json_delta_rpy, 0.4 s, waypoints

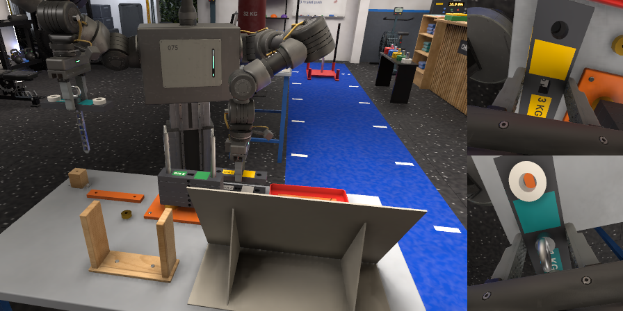R 427 -335 327, 0 0 -100, 93 -36 0, 50. L 446 110 74, 0 0 -100, 93 -36 0, 50. Base. Camera 1349 -108 591, -88 19 -44, 21 98 1

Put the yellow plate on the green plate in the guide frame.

{"right": {"position": {"x": -2.8, "y": 0.3, "z": 4.1}, "rotation": {"roll": -0.1, "pitch": -0.1, "yaw": -0.1}, "grip": 0.36}, "left": {"position": {"x": -0.8, "y": -3.1, "z": 107.1}, "rotation": {"roll": -0.2, "pitch": -0.3, "yaw": -0.1}, "grip": 0.36}, "base": {"forward": 0.1, "left": 0.0, "turn_left": 0.0}}
